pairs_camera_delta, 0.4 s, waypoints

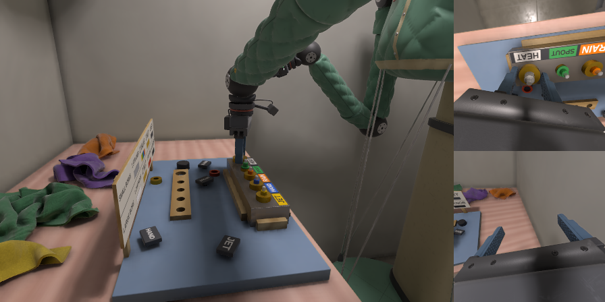R 115 -306 1016, -92 29 28, 5 -61 79, 110. L 38 14 731, -1 95 31, -18 30 -93, 47. Camera 322, 1 -95 -31

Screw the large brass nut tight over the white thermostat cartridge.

R: position x=+0 y=+0 z=+0 | L: position x=-1 y=+0 z=+0 rotation rx=+0.2 ry=-11.0 rz=-3.7 grip=-14
